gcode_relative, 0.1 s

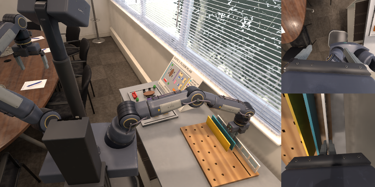R 77 -829 72, 0 0 -100, 15 -99 0, 6. L 277 269 514, 0 0 -100, 0 -100 0, 110. Base. Camera -568 -225 958, 79 -5 -62, -8 -100 -2

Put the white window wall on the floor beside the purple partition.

T1 G91 G1 X-0.9 Y-0.9 Z7.1 A0.0 B0.0 C0.0 S0.0
